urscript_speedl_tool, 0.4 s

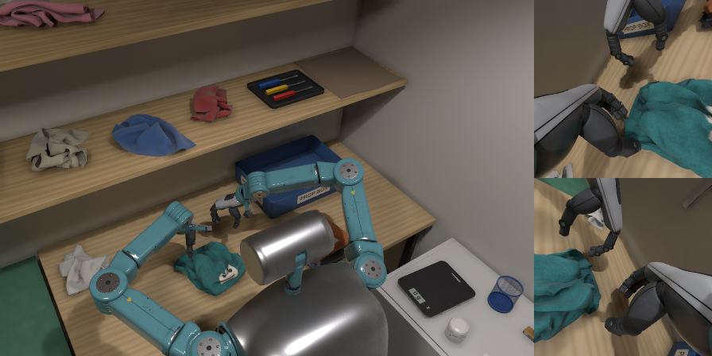R -92 1189 1150, 0 100 0, -94 0 35, 51, tips 15 14 124, 21 80 125, 4 80 126. L -201 1202 1046, 5 98 -19, 9 -19 -98, 51, tips 15 -14 124, 21 -79 126, 4 -80 126. Base. Camera 1311, 3 65 76, 100 -4 0

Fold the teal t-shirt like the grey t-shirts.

speedl(in_tool([-0.008, -0.011, -0.001, 0.01, 0.01, 0.12]), a=5) # right
rq_move(119) # right
set_thumb([0.000, 0.000, 0.000]) # right
set_index([0.000, 0.000, 0.000]) # right
set_middle([0.000, 0.000, 0.000]) # right
speedl(in_tool([0.017, -0.011, 0.017, -0.12, 0.02, -0.13]), a=5) # left
rq_move(120) # left
set_thumb([0.000, 0.000, 0.000]) # left
set_index([0.000, 0.000, 0.000]) # left
set_middle([0.000, 0.000, 0.000]) # left
set_base([0.000, 0.000, 0.000])
